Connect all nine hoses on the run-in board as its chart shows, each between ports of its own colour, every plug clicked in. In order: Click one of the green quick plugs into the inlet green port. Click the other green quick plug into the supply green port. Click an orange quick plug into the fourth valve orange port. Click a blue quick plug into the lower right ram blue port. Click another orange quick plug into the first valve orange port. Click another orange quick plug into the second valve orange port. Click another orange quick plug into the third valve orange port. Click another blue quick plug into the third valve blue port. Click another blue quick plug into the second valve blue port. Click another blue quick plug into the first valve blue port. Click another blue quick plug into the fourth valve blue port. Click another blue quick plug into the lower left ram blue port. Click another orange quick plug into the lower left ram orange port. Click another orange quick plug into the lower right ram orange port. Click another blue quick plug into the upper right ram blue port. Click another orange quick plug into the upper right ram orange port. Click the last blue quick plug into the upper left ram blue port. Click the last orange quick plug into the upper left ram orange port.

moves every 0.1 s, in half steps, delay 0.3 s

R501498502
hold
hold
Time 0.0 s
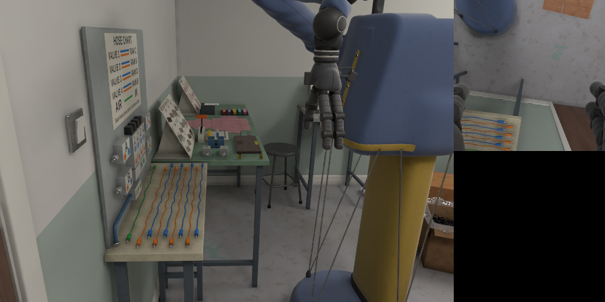C518 R562557469500600500512500401152t500408677i515590678m485590678e523453570

R504498502
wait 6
R501494502
R501486502e498490501
R501474502e498478501
R504462502e498466501
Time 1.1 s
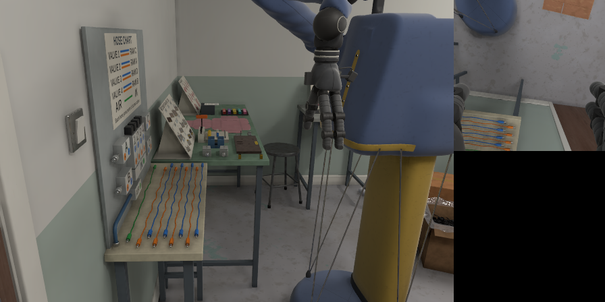C518 R562557470500600500512500401152t500408677i515590678m485590678e523453570

R504452502e498460501
R501446502e500454503
R501448502e500456503
R503456503e498462501
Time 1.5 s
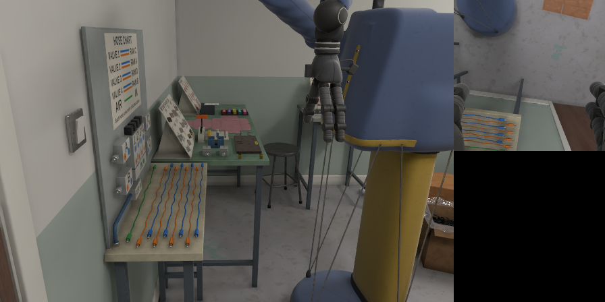C518 R562549470500600500512500401152t500408677i515590678m485590678e523446570

R504458502e498462501
R503460500e497464500
R501456502e497462500
R501456502e497460503
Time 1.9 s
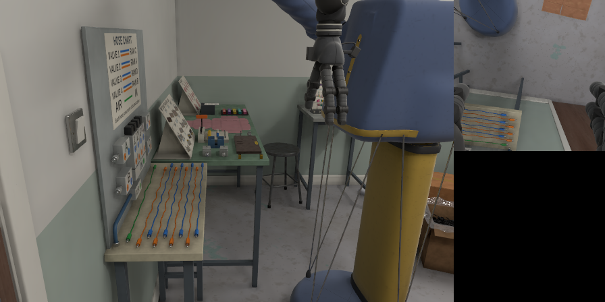C518 R562540470500600500512500401152t500408677i515590678m485590678e523436570

R503456503e497460503
R504456502e498460501
R504458502e498462501
R501458502e498462501
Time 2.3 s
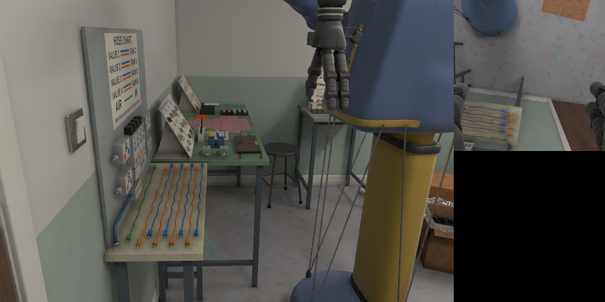C518 R562532469500600500512500401152t500408677i515590678m485590678e523430570

R501460502e497462503
R501458502e496462501
R504458502e496462501
R504454502e498458501
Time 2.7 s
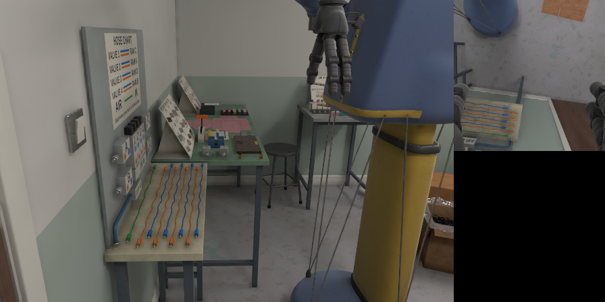C518 R562524469500600500512500401152t500408677i515590678m485590678e523421570

R504456502e498460501
R501462502e496464501
R501472502e494472499
Re496484501
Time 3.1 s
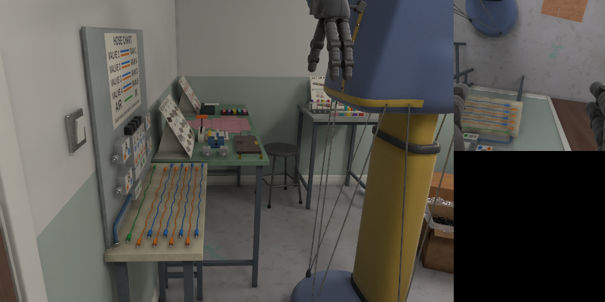C518 R562515469500600500512500401152t500408677i515590678m485590678e523413570

hold
hold
R503494503
hold
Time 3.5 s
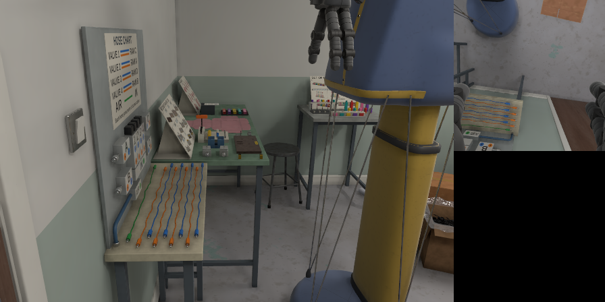C518 R562511469500600500512500401152t500408677i515590678m485590678e523406570

hold
B500503500
B500509501
B500516503
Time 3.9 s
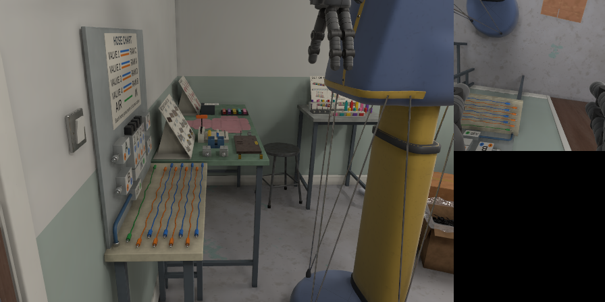C518 R562511470500600500512500401152t500408677i515590678m485590678e523406570

B500524504
B500532505
B500539506
B500545507
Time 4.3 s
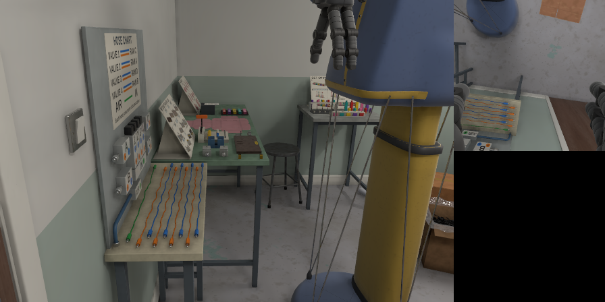C518 R563510464500600499513499401152t500408677i515590678m485590678e524406563

B500551508
B499556509
B499559509
B500562509
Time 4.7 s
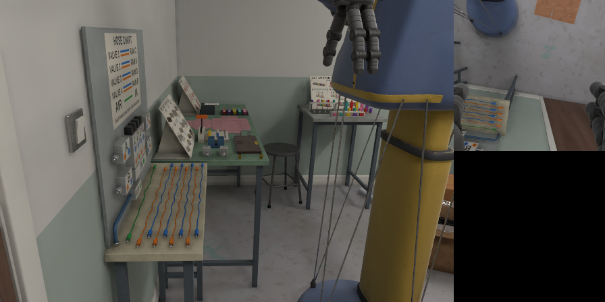C518 R568510446500600500515500401152t500408677i515590678m485590678e526406548

B500564510
B499564510
B499563510
B500561510
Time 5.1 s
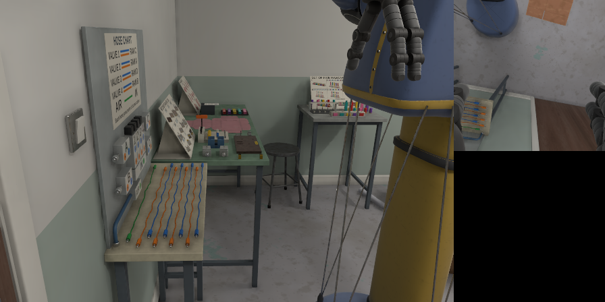C518 R575510419500600500517500402152t500408677i515590678m485590678e530406521

B500558509
B500554508
B500550508
B500544507
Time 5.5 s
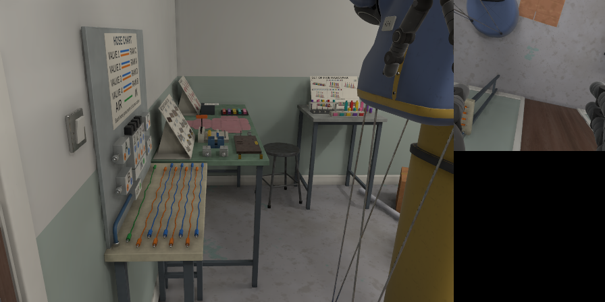C518 R583511391500600500520500402152t500408677i515590678m485590678e535406491

B499538506
B499531505
B500523504
B501516501
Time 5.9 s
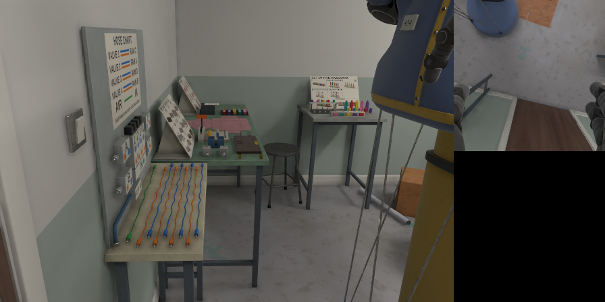C518 R591511367500600500523500403152t500408677i515590678m485590678e541406464

hold
hold
hold
hold
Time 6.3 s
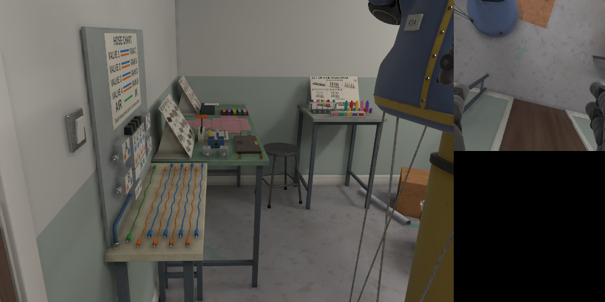C518 R591510363501600499523499403152t500408677i515590678m485590678e544406455

hold
hold
R499502498
hold
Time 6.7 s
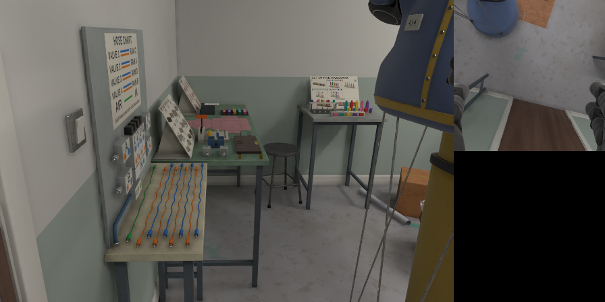C518 R594510361500600500523500403152t500408677i515590678m485590678e546406453

hold
hold
R490500500497500500500t500507500i500493500m500493500e471486541
R468496505496500498500t500512500i500488500m500488500e463476560
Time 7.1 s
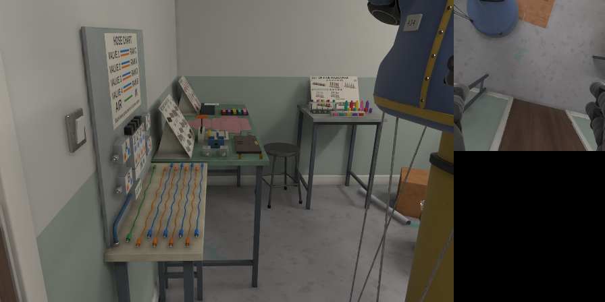C518 R593510361500600500523500403152t500408677i515590678m485590678e546406453

R436490513492498496500t500511500i500489500m500489500e434496581
R413488519488498497500t500509499i500490499m500490499e409516598
R394486521486498496500t500507499i500489499m500489499e402520614
R391488521486496496500t500506500i500489500m500489500e410520615
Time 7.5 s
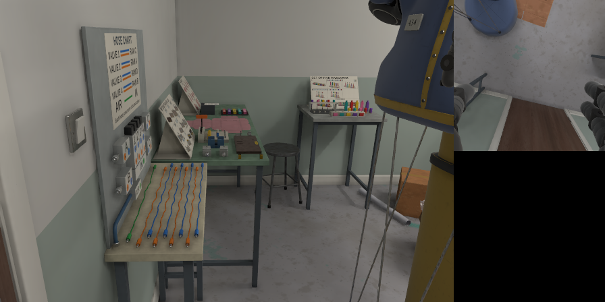C518 R589510362501600498524498403141t500417677i515581679m485581679e545402457

R394492524485496497500t500506500i500488500m500488500e416524619
R397496528486498498500t500507500i500487500m500487500e421524622
R398502536486500498500t500508500i500488500m500488500e425530624
R397508541487500500500t500508500i500488500m500488500e429534623
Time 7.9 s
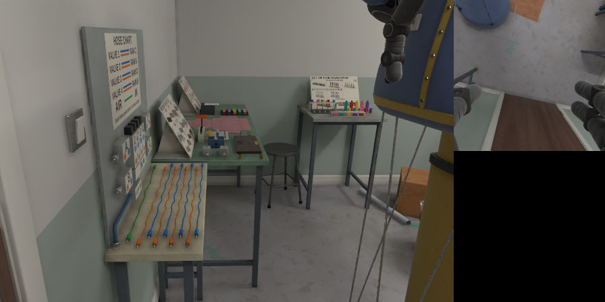C518 R563507367505599486526485405117t500427677i515567678m485567678e527405479

R395512545489500499500t500508500i500488500m500488500e435538621
R397512544489500499500t500509500i500488495m500488495e443538620
R401518549488500502500t500510500i500488490m500488490
R407520554490502503500t500510500i500487483m500487483
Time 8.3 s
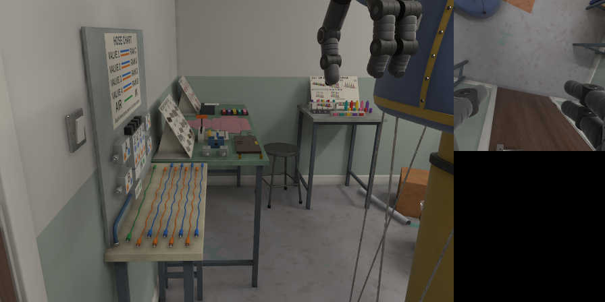C518 R541507376506597477526476407093t500436677i515552678m485552678e516410499

R412526560491502502500t500510500i500489487m500489487
R415530563493502503500t500511493i500489492m500489492e466544617
R413530564493502503500t500512488i500490497m500490497e472542615
R416530565493502503500t500512484i500489499m500489499e475544612
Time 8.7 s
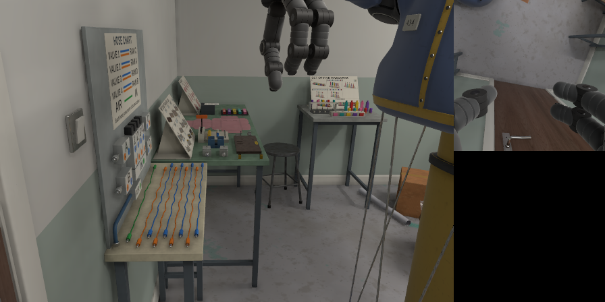C518 R520512388505595469526469408064t500448677i515535663m485535663e508416519

R420536569493502503500t500512488i500488500m500488500e479548612
R425538573494504505500t500510493i500495500m500495500e484548611
R432540578495504504500t500508498i500495500m500495500e488548607
R436540580497504505500t500506500i500497500m500497500e493548606
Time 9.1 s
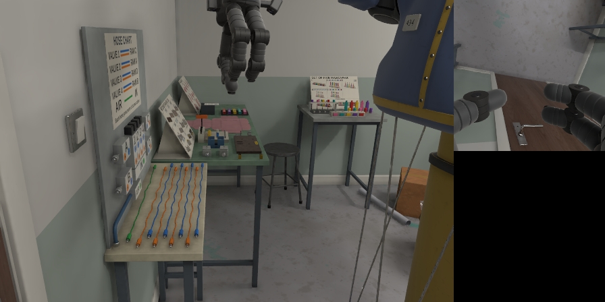C518 R503517400503593464525465410039t500462663i515524660m485524660e505421534

R439544580497504505500t500505500e497546602
R440544582497504505500t500507500
R441544583497504505500t500506500
R445548585498504504500t500506500
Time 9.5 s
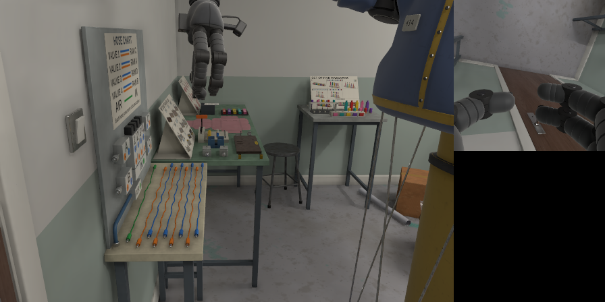C518 R486527419499592461524462411022t500473659i515518660m485518660e503429557

R450546588499504506500t500501499e511546594
R457548591501504504500t500502498i500498499m500498499e516536590
R464548593502504506500t500502500i500500499m500500499
R467548593502504506500t500502499i500499499m500499499
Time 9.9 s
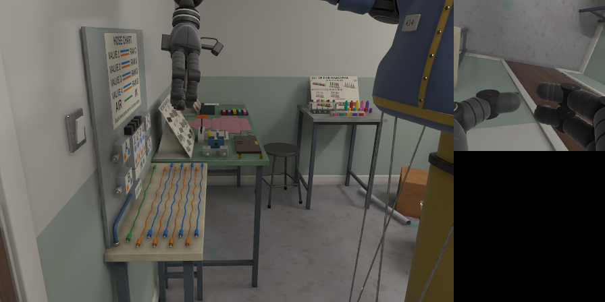C518 R474536438495591459523461411015t500479659i515517660m485517660e504437575

R465550594502504506500t500502501i500501501m500501501e522544585
R465550594501504504500i500501501m500501501e525542582
R471550595502504506500e527540578
R478548597502504506500e531538580
